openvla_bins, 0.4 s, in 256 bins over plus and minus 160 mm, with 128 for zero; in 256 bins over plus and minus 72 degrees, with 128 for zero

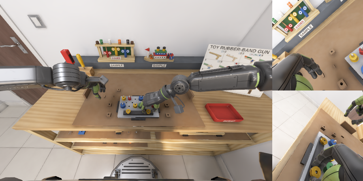R 71 114 503, 1 68 73, -100 -5 6, 18, tips 16 32 123, 24 66 125, 6 65 125, -10 42 56, -22 42 51. L -191 17 491, -1 70 72, -6 72 -69, 34, tips 16 -22 124, 24 -71 125, 6 -71 125, -10 -40 66, -21 -39 59. Base. Head 0 46. Camera 492, 0 -69 -72

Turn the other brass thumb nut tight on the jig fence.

128 128 127 127 147 148 9 128 127 128 128 128 128 128 128 128 128 129 127 128 128 128 128 128 128 128 128 128 90 128 128 128 128 128 128 128 128 128 128 128 128 128 128 128 128 128 128 128 128
